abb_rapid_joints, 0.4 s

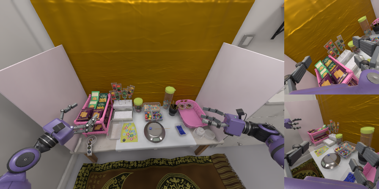R joints 18 64 11 83 -29 61 -77, 563 -384 735, 56 82 -15, 72 -57 -40, 122. L joints 17 34 21 123 79 -30 116, 590 277 794, 90 -43 -9, -43 -80 -41, 120. Torso joints 254. Camera 235 -5 1190, 77 -5 -64, -6 -100 0
T_ROB_R: MoveAbsJ [17.8,63.6,11.3,82.8,-29.1,61.1,-76.6], vmax, fine, tool0;
T_ROB_R: g_MoveTo 122.1;
T_ROB_L: MoveAbsJ [16.7,33.6,21.2,123.1,78.6,-29.7,116.3], vmax, fine, tool0;
T_ROB_L: g_MoveTo 119.5;
Set_torso [254.5];

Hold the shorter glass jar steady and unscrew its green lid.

T_ROB_R: MoveAbsJ [22.4,75.4,1.2,88.0,-36.4,53.7,-64.3], vmax, fine, tool0;
T_ROB_R: g_MoveTo 103.9;
T_ROB_L: MoveAbsJ [19.9,41.7,14.1,122.5,68.3,-28.4,95.7], vmax, fine, tool0;
T_ROB_L: g_MoveTo 89.0;
